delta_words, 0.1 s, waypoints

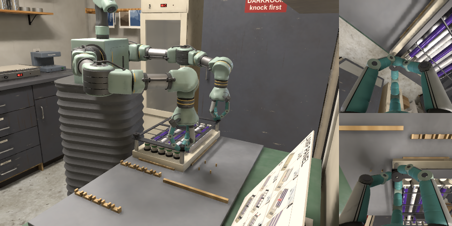R 61 400 868, 1 100 1, -51 0 86, 20, tips 0 -16 145, 26 -1 145, -4 11 145. L 237 398 1187, -2 100 0, -75 -2 -66, 18, tips 0 16 145, 10 14 137, -15 -11 146. Base. Camera 1359, 1 30 95, 100 -2 0

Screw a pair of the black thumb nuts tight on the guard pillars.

R left 2 up 1 away 1 ccw 5 open 5t501526483i454504473m525469468 L right 3 up 1 away 2 ccw 1 tipright 1 open 2t499472482i474496485m531524472 B500500500
